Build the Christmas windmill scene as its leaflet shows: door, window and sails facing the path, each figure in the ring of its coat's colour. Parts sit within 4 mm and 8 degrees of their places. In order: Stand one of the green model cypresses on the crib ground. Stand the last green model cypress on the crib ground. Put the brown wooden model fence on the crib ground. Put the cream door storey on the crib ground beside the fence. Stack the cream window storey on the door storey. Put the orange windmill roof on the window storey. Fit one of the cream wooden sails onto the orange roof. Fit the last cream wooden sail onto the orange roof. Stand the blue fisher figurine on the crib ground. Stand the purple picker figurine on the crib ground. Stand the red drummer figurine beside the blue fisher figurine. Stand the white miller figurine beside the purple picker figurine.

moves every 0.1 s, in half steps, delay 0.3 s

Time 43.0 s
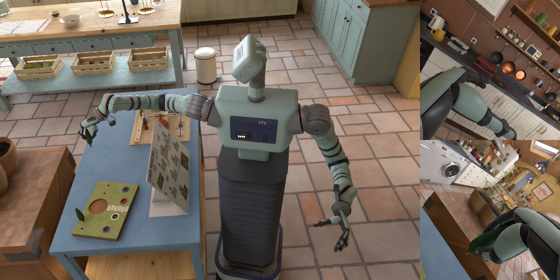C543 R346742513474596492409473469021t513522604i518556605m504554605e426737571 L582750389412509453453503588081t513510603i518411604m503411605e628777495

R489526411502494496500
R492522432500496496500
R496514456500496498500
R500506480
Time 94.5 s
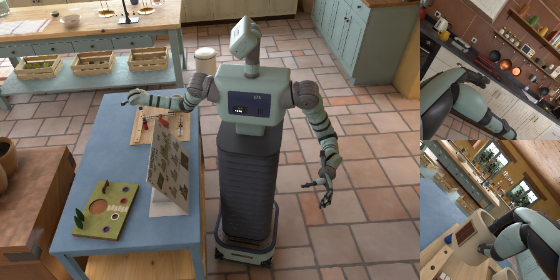C543 R374784646496592540490460591006t512528604i518546605m503546606e452769607 L581750432412509454454502589081t513510603i518411604m503411605e627778537

B481480557
B481479558
B483481551
B487486539
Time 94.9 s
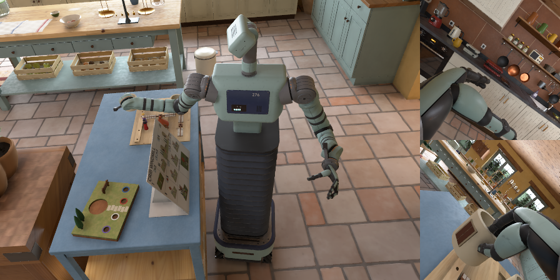C543 R360783633491592539480460589006t512528604i518546605m503546606e443769604 L590750444418509444444502583081t513510603i518411604m503411605e625778551

B493493522
hold
hold
Rt503511497
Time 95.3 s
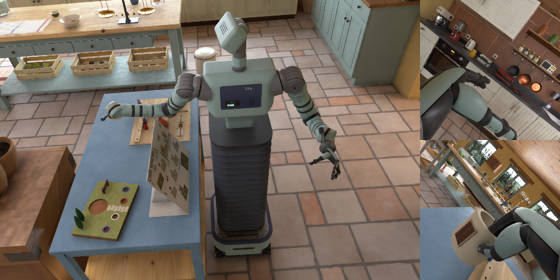C543 R343785617486592537467460586006t512528604i518546605m503546606e429769597 L597749463427510433433503574081t513510603i518411604m503411605e617778575

hold
hold
hold
hold
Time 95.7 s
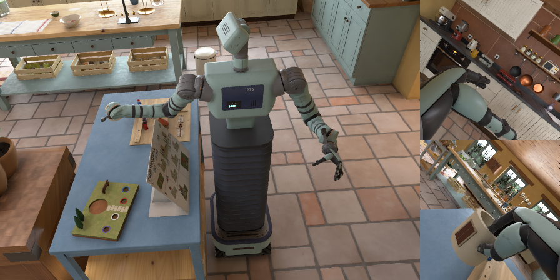C543 R344783616485592538467460585006t513528604i518546605m503546606e429769597 L599750462427509433433502574081t513510603i518411604m503411605e617778575

hold
hold
Re497488518
Re492462549
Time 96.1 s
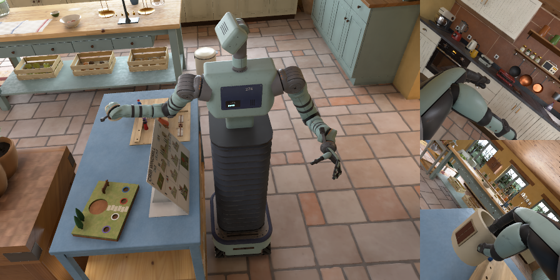C543 R343784616486592537467460586006t513528604i518546605m503546606e429769597 L598750462426510433433503574081t513510603i518411604m503411605e617778575

R500494500e486440567
Re481428566
R502494498e475418561
Re468408553
